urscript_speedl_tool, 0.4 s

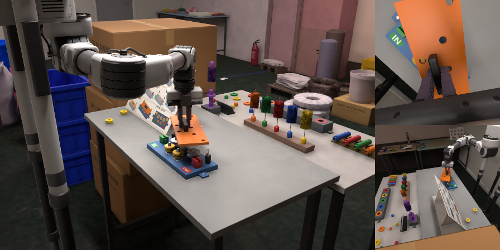R -10 428 1054, 0 100 0, 99 0 15, 14. Base. Camera 550, 0 38 93, 100 0 0

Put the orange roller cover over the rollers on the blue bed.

speedl(in_tool([-0.010, -0.041, 0.014, 0.00, 0.00, -0.89]), a=5)
rq_move(254)
set_base([0.000, 0.000, 0.000])
